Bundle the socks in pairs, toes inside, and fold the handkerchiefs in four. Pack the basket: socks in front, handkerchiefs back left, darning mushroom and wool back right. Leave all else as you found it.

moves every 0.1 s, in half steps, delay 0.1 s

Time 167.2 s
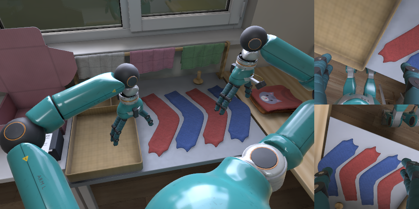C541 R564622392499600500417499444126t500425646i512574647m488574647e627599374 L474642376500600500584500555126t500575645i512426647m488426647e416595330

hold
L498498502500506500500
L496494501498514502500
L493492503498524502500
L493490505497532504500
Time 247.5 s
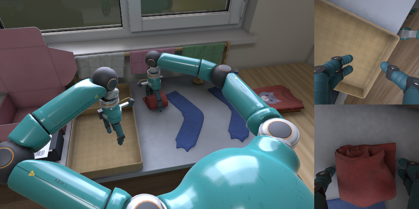C541 R491672455500600500460500592122t500430646i512569647m488569647e561620429 L459643373500600500552499415052t500535645i512466646m488466647e413600316

R500508500500502500500
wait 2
Rt500503500i500497500m500497500
Rt500504501i500496501m500497501
Rt500510502i500492502m500493502
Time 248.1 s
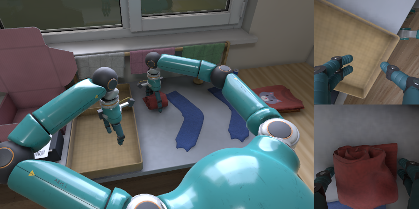C541 R491673455500600500461500592119t500431646i512567647m488567647e561620429 L459643373500600499552499414052t500535645i512466646m488466647e413600316

Rt500515503i500489503m500489503
Rm500490502
Rt500511501i500492501
Rt500508500i500494500m500495500
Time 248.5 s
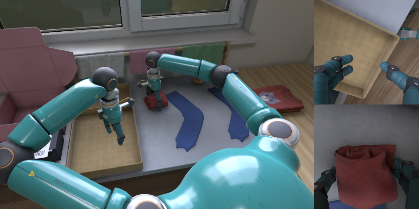C541 R491672455500600500461500592101t500441648i512559649m488559649e561620429 L459643373500600500552500414052t500535645i512466646m488466647e413600316

R500506500t500507500i500494500m500496500
Rt500507500i500494500m500495500
Rt500508499i500493499m500494499
Rt500508499i500493499m500493499
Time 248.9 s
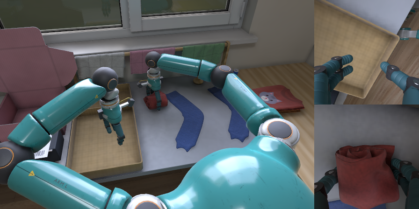C541 R491672455500600500461500592091t500447648i512554649m488555649e561620429 L459643373500600500552499414052t500535645i512466646m488466647e413600316

Rt500508499i500493499m500493499
Rt500508499i500492499m500492499
Rt500509499i500492499m500492499
Ri500493499m500492499
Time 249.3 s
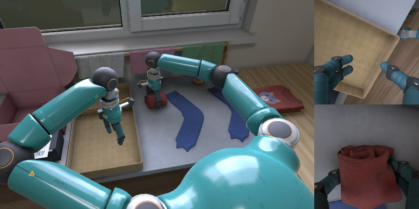C541 R491673455500600500461500592075t500455646i512546647m488548648e561620429 L459643373500600499552499415052t500535645i512466646m488466647e413600316

Rt500507498i500493499m500492499
Rt500507499i500493500m500492500
Rt500505499m500494500
Rt500499500i500499500m500499500
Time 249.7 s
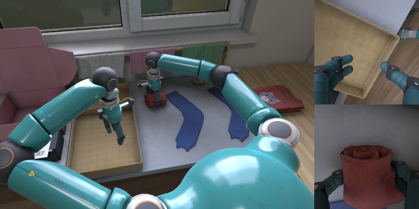C541 R491673455500600500461500592060t500463645i512539646m488540647e561620429 L459643373500600499552499415052t500535645i512466646m488466647e413600316

Rt500492500i500505500m500504500
Rt500490501i500507500m500506500
Ri500508500m500506500
Rt500496500i500507500m500506500
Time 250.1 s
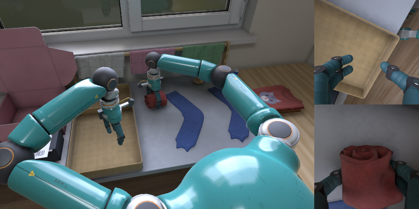C541 R491673454500600500461500592069t500456645i512542646m488542647e561620430 L459643373500600500552499414052t500535645i512466646m488466647e413600316

Ri500506501
hold
Rt500502500i500498500m500498500
Rt500508500i500493500m500493500
Rt500513499i500489499m500488499
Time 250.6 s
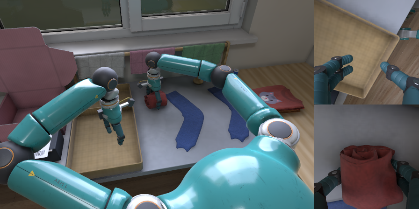C541 R491673454500600500461500592075t500454645i512546647m488547647e561620430 L459643373500600500552500414052t500535645i512466646m488466647e413600316

Rt500514498i500487499m500488499
Rt500513498i500487499m500488499
Rt500508499i500490499
Ri500494500
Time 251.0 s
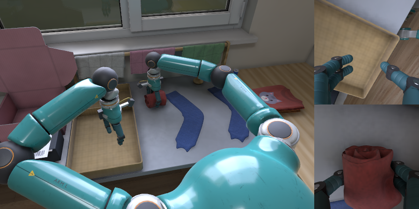C541 R491673455500600500461500592050t500468644i512535646m488535646e561620430 L459643373500600499552499414052t500535645i512466646m488466647e413600316

Rt500498501i500499501m500500501
Rt500493502i500504501m500504501
Rt500491502i500506501m500505501
Rt500493501i500507501m500506501
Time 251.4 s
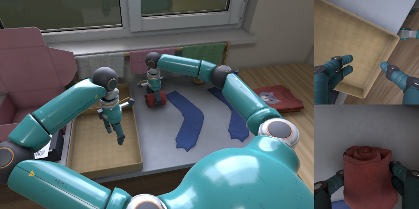C541 R491673455500600500461500592046t500469645i512531646m488532646e561620429 L459643373500600500552499414052t500535645i512466646m488466647e413600316

Rt500494500
Rt500495500i500505501m500504500
Rt500498500
Rt500503500i500500501m500499500
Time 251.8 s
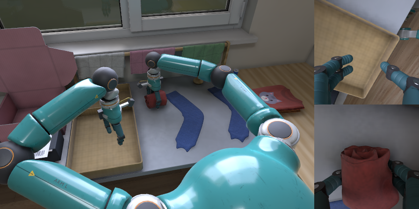C541 R491673454500600500461500592058t500461645i512536646m488536647e561620429 L459643373500600500552500414052t500535645i512466646m488466647e413600316

Rt500505500i500498500m500496500
Rt500510499i500493499m500492499
Rt500514497i500489498m500488498
Rt500513497i500488498m500488498
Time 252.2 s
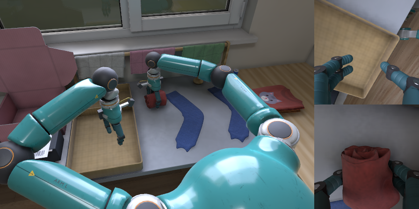C541 R491673455500600500461500592053t500465645i512535646m488534647e561620430 L459643373500600499552499415052t500535645i512466646m488466647e413600316

Rt500512498i500489499m500489499
Rt500508499i500491499m500491499
Ri500494500
Rt500502500m500496500
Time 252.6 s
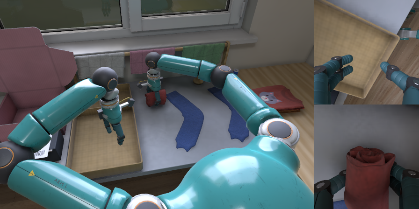C541 R491673455500600500461500592027t500478643i512522645m488523645e561620429 L459643373500600499552499415052t500535645i512466646m488466647e413600316

Rt500500501i500499501m500498501
Rt500499501m500499501
Rt500499501i500500501
hold
Rt500499501
R500498500 L498500500t500497500i500503500m500503500
R498484500m500500501 L492500497t500493499i500505499m500505499
R498464498 L487498494t500497500i500503500m500503500
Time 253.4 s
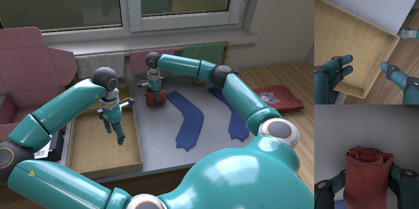C541 R491673455500600500461500592028t500476645i512520646m488521646e561620429 L459643373500600499552499414051t500535645i512466646m488466647e413600316

R497446495 L482496489t500491498i500506499m500507499
R495436493 L478496486t500501501i500500501m500500501
R490440486m500499499 L476496486
R483448481500502500500 L474496486t500504501
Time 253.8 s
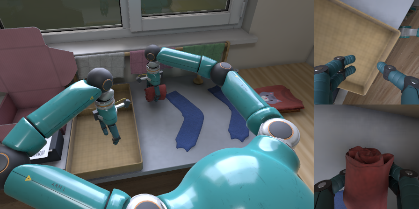C541 R490662454500600500461500592029t500476645i512521646m488522647e560616429 L455642371500600500552500415039t500528644i512472646m488472646e412600312

R470460471500506500500 L474496486i500499500m500499500
R460468461500508500500 L476496488
R457474454500508500500 L476496488e498496477
R457480454500508500500e465482480 L476496486e498492473
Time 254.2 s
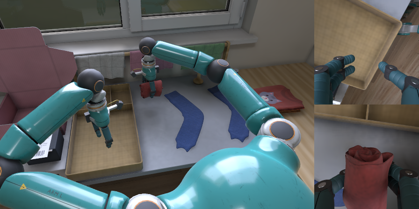C541 R484653447500600500464500593029t500476645i512521646m488522647e554611426 L449641368500600499552499414045t500531646i512470647m488470647e411601307

R455486454500506500500e465484478 L476496486e498498477
R455492452500506500500 L476496488
R453500452500506500500 L474496487
R453502452500506500500 L476496486
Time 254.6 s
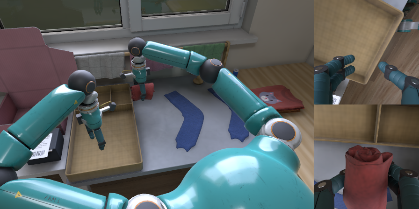C541 R475650437500600500469501595029t500476645i512521646m488522646e546608421 L444640365500600500552499414045t500532645i512470647m488470647e410600301

R453500452500506502500 L476496486
R455500452502506502500 L476496488
R455502452502506500500 L476496488
R453504452500506500500 L476496486
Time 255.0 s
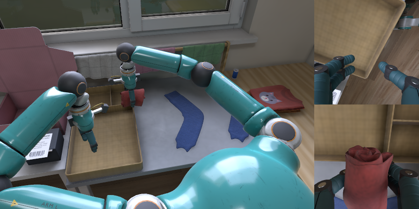C541 R465650426500600500473500596029t500476645i512521646m488522646e537608415 L439640362500600500552499414045t500532645i512470647m488470647e409601297

R457510452500506500500 L476496486
R463518455500504500500 L476496488
R470532461500504502500e477510480 L476496488e501502492
R476544463500506502500e486514487 L476496486e501500482
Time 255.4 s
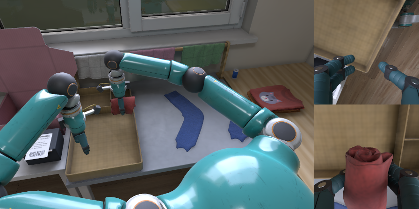C541 R456652416500600500477500597029t500476645i512521646m488522646e528609407 L433639360500600500552500414045t500532645i512470647m488470647e409602292

R483540471 L480496488e501498482
R488530478500502500500 L485498491500500500500e502496488
R494518489 L492500497
hold
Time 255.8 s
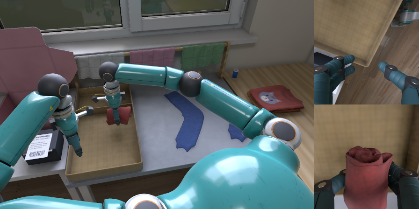C541 R451660409500600500480500598029t500476645i512521646m488522646e526612405 L429638357500600499552499415045t500532645i512470647m488470647e409601289

hold
hold
hold
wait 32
R500504500
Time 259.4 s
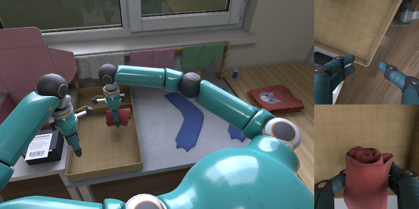C541 R451661409500600500480500598029t500476645i512521646m488522646e525613405 L429638357500600499552499415045t500532645i512470647m488470647e409601289

R500508500
R498512500
R498512500
R498512500
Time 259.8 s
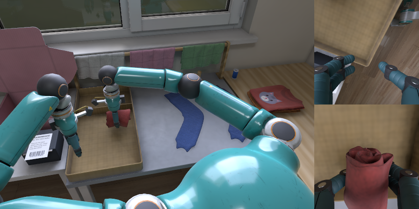C541 R451663409500600500480500598029t500476645i512521646m488522646e525614405 L429638357500600499552499415045t500532645i512470647m488470647e409601289

R500510500
R500510500
R500512500
R498512500
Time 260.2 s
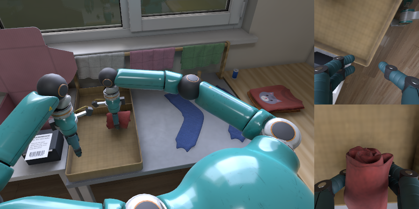C541 R451666409500600500480500598029t500476645i512521646m488522646e525615405 L429638357500600499552499415045t500532645i512470647m488470647e409601289

R498512500
R498512500
R498512500
R500510500
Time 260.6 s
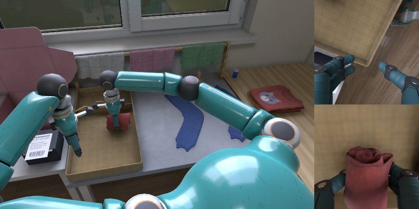C541 R450668409500600500480500598029t500476645i512521646m488522646e525617405 L429638357500600499552499415045t500532645i512470647m488470647e409601289

R500510500
R500510500
R498510498
hold
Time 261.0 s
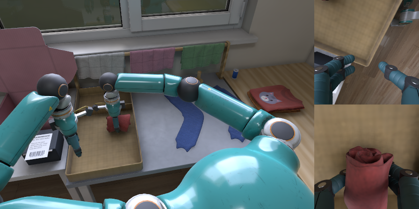C541 R450671409500600500480500598029t500476645i512521646m488522646e525618406 L429638357500600499552499415045t500532645i512470647m488470647e409601289

R500502500
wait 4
R500500502t500499500i500502500m500501500
R499500504t500496500i500506500m500505500
hold
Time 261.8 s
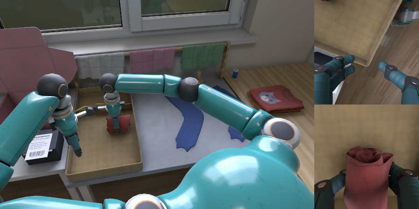C541 R450671409500600500480500598029t500475645i512521646m488522646e525619406 L429638357500600499552499415045t500532645i512470647m488470647e409601289

R500500502t500491500i500510500m500510500
R500500502t500496500i500505500m500504500
R499498504t500492500i500509500m500508500
Rt500497500i500504500m500504500
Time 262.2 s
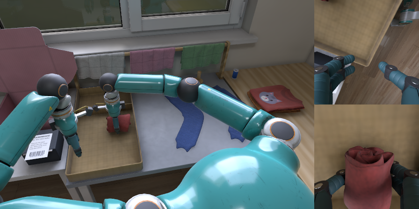C541 R450671410500600500480500598045t500468645i512529646m488530647e525619405 L429638357500600499552499415045t500532645i512470647m488470647e409601289

R498500502t500493500i500508500m500508500
R500500502t500497500i500504500m500504500
R499500504t500493500i500507500m500507500
Rt500496500i500504500m500504500
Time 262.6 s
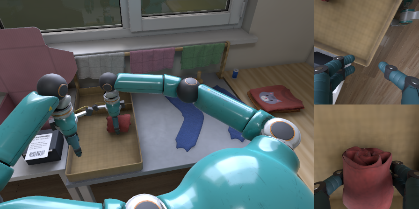C541 R450671410500600500480500598057t500462645i512536646m488536647e524619405 L429638357500600499552499415045t500532645i512470647m488470647e409601289

R500500502t500493500i500507500m500507500
R499500504t500497500i500504500m500504500
Rt500494500i500507500m500507500
R500500502t500497500i500504500m500504500
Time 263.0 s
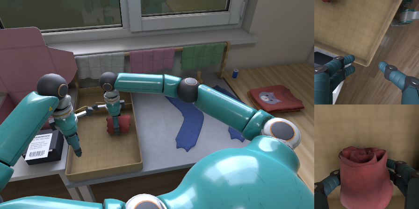C541 R450671411500600500480500598069t500456646i512542646m488542647e524619405 L429638357500600499552499415045t500532645i512470647m488470647e409601289

R500498502t500494500i500506500m500506500
R499498504t500496500m500503500
Rt500493500i500506500m500506500
R500500502t500497500i500503500m500503500
